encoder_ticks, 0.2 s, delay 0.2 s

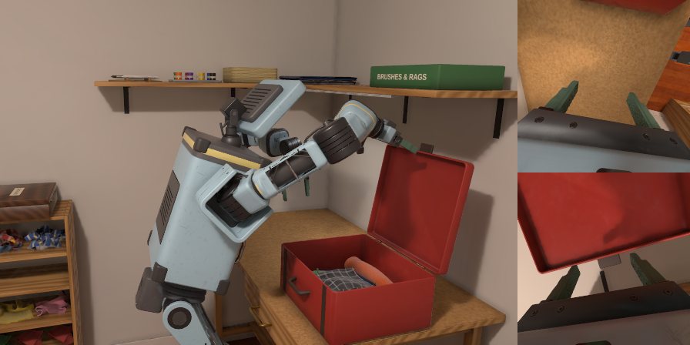R joints 152 36 -109 98 -112 63 -107, 627 -177 551, 88 1 -47, 2 100 5, 91. L joints 133 55 -104 127 97 -84 -18, 402 226 291, 15 0 -99, -99 -1 -15, 88. Torso joints 465. Base. Camera -246 -1461 767, 27 94 -21, 96 -27 2
3777,2454,810,3164,779,2768,832,91,3567,2669,864,3497,3152,1098,1839,88,465,0,0,2048

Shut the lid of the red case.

3773,2450,814,3139,776,2737,775,94,3568,2698,865,3506,3154,1088,1815,88,465,0,0,2048
